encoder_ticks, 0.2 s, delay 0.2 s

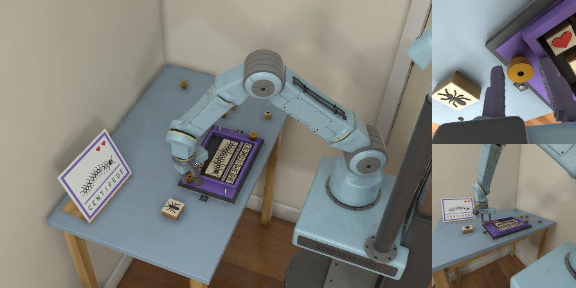R joints -24 42 -7 104 -2 40 29, 547 167 48, 0 -1 -100, -45 -89 0, 36. Torso joints 461. Base. Camera 34 1140 1331, 27 -64 -72, -92 -39 0
1773,2532,1966,3228,2024,2499,2373,36,461,0,0,2048

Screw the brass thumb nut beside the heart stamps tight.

1873,2518,2115,3259,1848,2481,1964,36,461,0,0,2048
